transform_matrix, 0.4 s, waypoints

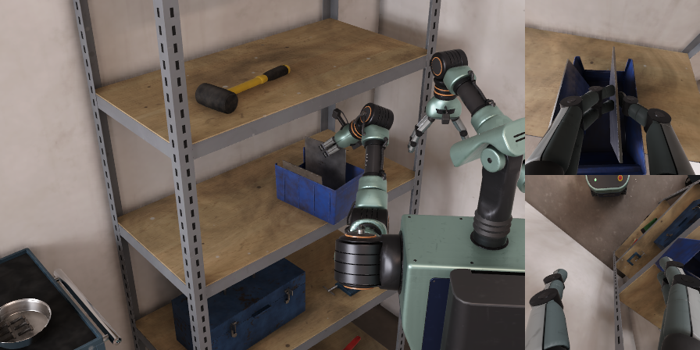R 624 19 272, 0 0 -100, 0 100 0, 126, tips 0 -75 146, 12 74 147, -12 74 147. L 749 321 186, 48 56 -68, 78 -63 3, 0, tips 0 11 146, 12 -3 145, -12 -3 144. Camera -1004 289 1153, 85 11 -52, 11 -99 -3
right matrix: -1.000 0.001 -0.003 0.624 0.001 1.000 0.001 0.019 0.003 0.001 -1.000 0.272; gripper: 0.126; thumb: 0.000 -0.075 0.146; index: 0.012 0.074 0.147; middle: -0.012 0.074 0.147
left matrix: 0.408 0.779 0.476 0.749 0.544 -0.626 0.559 0.321 0.734 0.031 -0.679 0.186; gripper: 0.000; thumb: 0.000 0.011 0.146; index: 0.012 -0.003 0.145; middle: -0.012 -0.003 0.144

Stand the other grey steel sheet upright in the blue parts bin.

right matrix: -1.000 0.000 -0.003 0.624 0.000 1.000 0.000 0.019 0.003 0.000 -1.000 0.272
left matrix: 0.373 0.835 0.404 0.763 0.665 -0.544 0.511 0.320 0.647 0.078 -0.759 0.157; thumb: 0.000 -0.013 0.133; index: 0.012 0.019 0.131; middle: -0.012 0.015 0.133
